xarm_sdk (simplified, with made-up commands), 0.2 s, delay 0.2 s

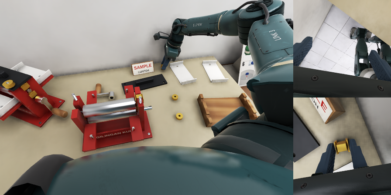R 555 -443 27, 15 21 -97, 83 -56 1, 29. L 299 387 377, 0 0 -100, 0 -100 0, 110. Base. Head -33 51. Camera 93 -41 501, 53 -34 -78, -54 -84 0
right.set_servo_cartesian([555.4, -443.3, 27.1, 179.7, -15.1, 55.8])
right.set_gripper_position(223)
left.set_servo_cartesian([299.3, 386.8, 377.0, -180.0, 0.0, 0.0])
left.set_gripper_position(850)
base.move(0.0, 0.0, 0.0)
head.move(-32.5, 51.0)

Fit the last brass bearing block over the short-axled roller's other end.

right.set_servo_cartesian([555.6, -443.1, 30.1, 179.7, -15.1, 55.8])
right.set_gripper_position(0)
base.move(-0.1, 0.0, 0.0)
